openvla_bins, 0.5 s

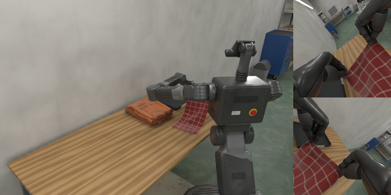R 498 -7 1835, -5 79 61, 6 -60 80, 0, tips 14 48 123, 24 48 125, 3 51 126, -13 47 121, -28 49 109. L 361 -33 1888, 15 83 53, -67 48 -57, 0, tips 16 -43 125, 23 -53 126, 4 -50 126, -13 -47 121, -28 -49 109. Base. Camera 992, 2 -90 -43

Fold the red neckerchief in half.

140 88 123 139 110 116 1 128 128 128 128 128 128 128 128 128 128 128 128 128 128 128 136 94 111 139 110 116 0 128 128 128 128 128 128 128 128 128 128 128 128 128 128 128 128 128 128
